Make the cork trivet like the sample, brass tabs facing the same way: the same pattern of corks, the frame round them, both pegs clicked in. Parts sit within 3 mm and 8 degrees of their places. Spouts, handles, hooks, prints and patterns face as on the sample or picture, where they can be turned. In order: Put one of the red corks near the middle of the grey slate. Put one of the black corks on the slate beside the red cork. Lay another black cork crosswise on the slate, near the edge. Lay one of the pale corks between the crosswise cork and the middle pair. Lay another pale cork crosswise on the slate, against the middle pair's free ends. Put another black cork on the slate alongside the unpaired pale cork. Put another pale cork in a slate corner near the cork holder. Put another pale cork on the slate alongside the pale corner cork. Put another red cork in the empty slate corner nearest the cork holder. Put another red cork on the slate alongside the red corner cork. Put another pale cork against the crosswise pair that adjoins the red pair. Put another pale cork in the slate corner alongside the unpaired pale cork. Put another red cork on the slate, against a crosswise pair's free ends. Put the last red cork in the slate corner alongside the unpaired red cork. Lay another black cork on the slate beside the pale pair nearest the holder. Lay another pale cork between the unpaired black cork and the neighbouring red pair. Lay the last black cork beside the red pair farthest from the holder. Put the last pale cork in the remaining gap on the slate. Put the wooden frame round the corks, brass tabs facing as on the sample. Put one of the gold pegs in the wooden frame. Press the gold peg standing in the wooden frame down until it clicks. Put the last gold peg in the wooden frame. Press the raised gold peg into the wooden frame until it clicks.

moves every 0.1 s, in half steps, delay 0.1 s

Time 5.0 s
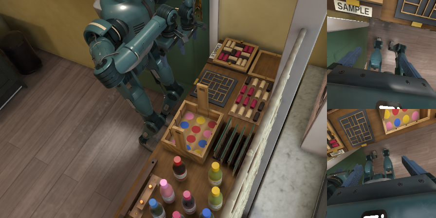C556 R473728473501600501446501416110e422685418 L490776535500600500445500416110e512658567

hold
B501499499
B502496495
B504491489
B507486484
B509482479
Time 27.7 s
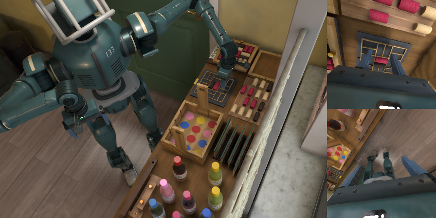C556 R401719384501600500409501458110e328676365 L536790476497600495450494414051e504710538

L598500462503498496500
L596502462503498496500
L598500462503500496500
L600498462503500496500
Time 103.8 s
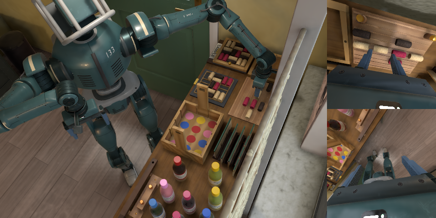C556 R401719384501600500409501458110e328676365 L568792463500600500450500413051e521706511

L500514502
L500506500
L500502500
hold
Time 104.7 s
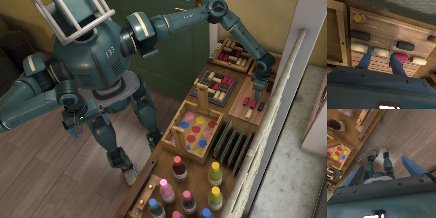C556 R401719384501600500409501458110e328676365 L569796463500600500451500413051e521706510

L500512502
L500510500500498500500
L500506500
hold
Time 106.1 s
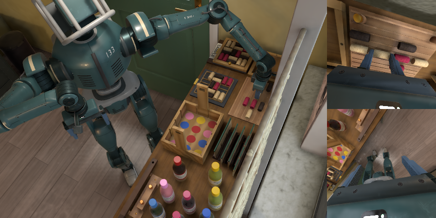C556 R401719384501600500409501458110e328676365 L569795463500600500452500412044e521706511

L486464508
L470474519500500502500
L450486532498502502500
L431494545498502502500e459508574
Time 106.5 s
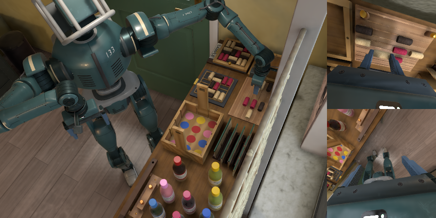C556 R401719384501600500409501458110e328676365 L564788466500600499451499413044e516706521

L420498553497500504500
L414500554497500504500
L413500558497502504500
L415500558e433498572
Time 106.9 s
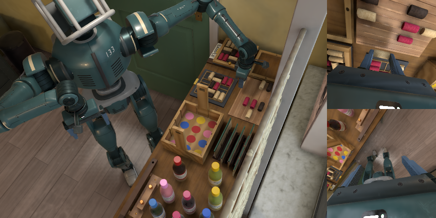C556 R401719384501600500409501458110e328676365 L546788478499600497451497413044e504706538

L415500556497500504500e428500567
L413500556497500504500
L413500556498502502500
L417500555498502502500e419484549
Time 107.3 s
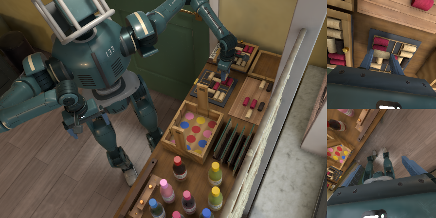C556 R401719384501600500409501458110e328676365 L529788488497600495450495413044e491706549

L427498548497500504500e424482538
L445500537497500504500e450468522
L463504524e474468510
L482510513e496478499
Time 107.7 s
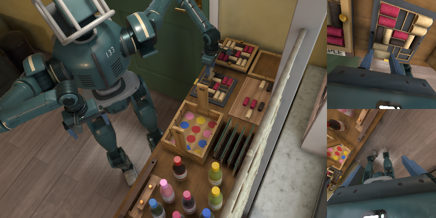C556 R400719384501600500409501458110e328676365 L512788499496600493450492414044e474699557

L493516505e509488495
L500516502e515488493
Le513482494
L500504500
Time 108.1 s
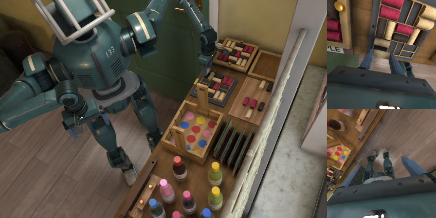C556 R401719384501600500409501458110e328676365 L510791500496600493450492414044e476696556

hold
hold
hold
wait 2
L500506500500502500500e509494495
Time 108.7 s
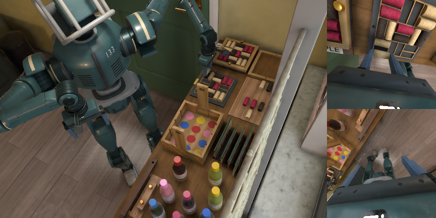C556 R401719384501600500409501458110e328676365 L510791500496600493450492414044e477695556

L500514498e518492491
L502518498e522492488
L502518500e520492489
L500514502
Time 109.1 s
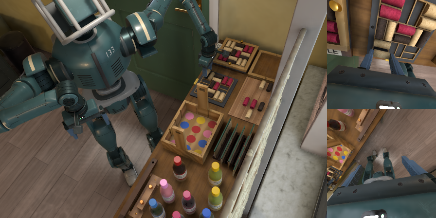C556 R401719384501600500409501458110e328676365 L510794499495600493449492414044e481694554

L500510502
L502508500
L500508500
L500506500
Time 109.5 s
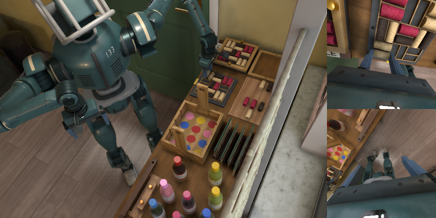C556 R400719384501600500409501458110e328676365 L510797500495600493449492414044e482694553

L498506500500500500510
L500506500500500500507
L500504500
hold
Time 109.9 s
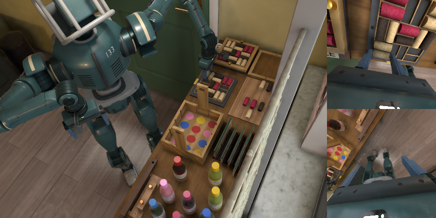C556 R401719384501600500409501458110e328676365 L510797499495600492449491414051e483694553

hold
L500494500
L500488500
L502478498
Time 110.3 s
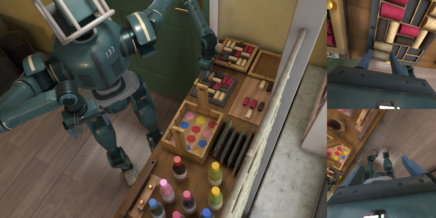C556 R401719384501600500409501458110e328676365 L510797499496600493449491414051e482694553

L505468495
L513470482
L528480468502500498500e524510488
L545492451504498499500e551522474
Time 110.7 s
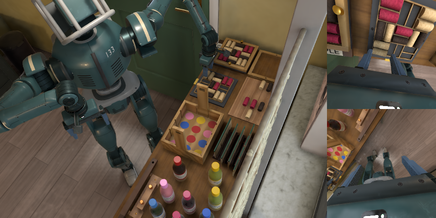C556 R400719384501600500409501458110e328676365 L512791498496600493449492414051e481692553

L560500435502498498500e570526459
L566502424502500498500e578528447
L569502420503500496500e575530440
L570502421503500496500
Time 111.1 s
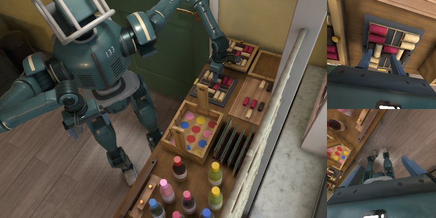C556 R401719384501600500409501458110e328676365 L524790485497600495450494414051e496697545

L568502422502500498500
L569500420502500498500
L568500422503498496500
L561500429503498496500
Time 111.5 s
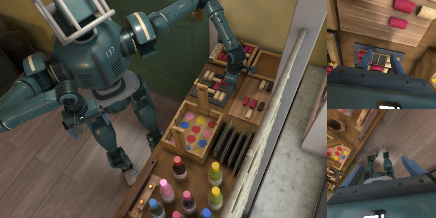C556 R401719384501600500409501458110e328676365 L542790466498600498450497414051e514703526

L553502440503500496500
L537506460
L522510477
L510514490500500498500
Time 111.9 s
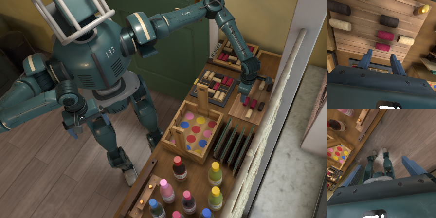C556 R401719384501600500409501458110e328676365 L552791455500600500450500413051e519705514

L502518498
L502514502
L500506500
L500502500
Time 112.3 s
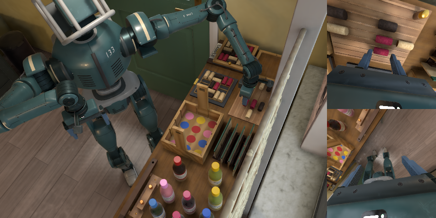C556 R401719384501600500409501458110e328676365 L553794454500600500450500413051e520706513

hold
hold
hold
L500504502500498500500
L500508502
